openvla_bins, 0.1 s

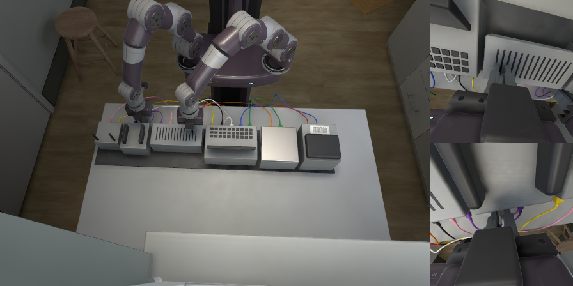R -300 -100 1251, 2 41 91, -100 -4 4, 15. L -90 -52 1170, 1 49 87, -100 -3 3, 13. Base. Camera 1139, -2 -41 -91

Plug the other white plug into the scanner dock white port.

128 130 127 128 128 128 1 128 128 128 128 128 128 34 128 128 128
